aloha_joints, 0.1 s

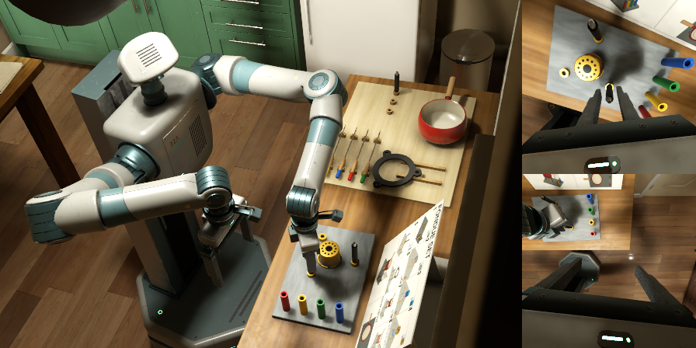R joints -24 133 42 105 130 -88 39, 502 -345 339, 0 0 -100, 0 -100 0, 128. L joints 104 -2 -105 83 -74 76 118, 574 -129 80, 0 0 -100, 61 -79 0, 36. Torso joints 622. Base. Camera 1125 -1001 1588, -41 54 -74, 87 48 -13
[1.811, -0.034, -1.838, 1.443, -1.293, 1.334, 2.065, 0.28, -0.424, 2.327, 0.733, 1.834, 2.263, -1.540, 0.684, 1.00, 0.622, 0.000, 0.000, 0.000]

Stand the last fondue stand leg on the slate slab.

[1.870, -0.025, -1.793, 1.431, -1.240, 1.391, 2.048, 0.28, -0.423, 2.326, 0.733, 1.835, 2.263, -1.540, 0.685, 1.00, 0.622, 0.000, 0.000, 0.000]
